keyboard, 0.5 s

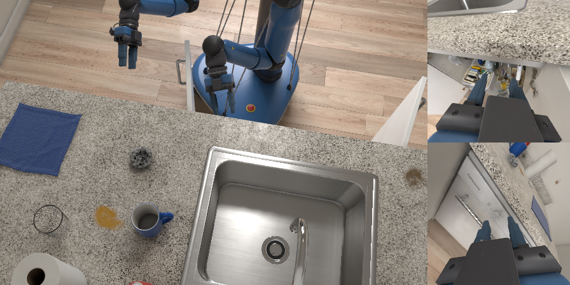R -305 1266 879, -3 39 -92, -49 -81 -33, 40. L 38 1312 717, 18 54 -82, -95 31 0, 50. Camera 2058, 0 91 41, 100 0 0

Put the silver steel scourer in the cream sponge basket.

L> a90 r95 s2 k3 e9 j6 z44
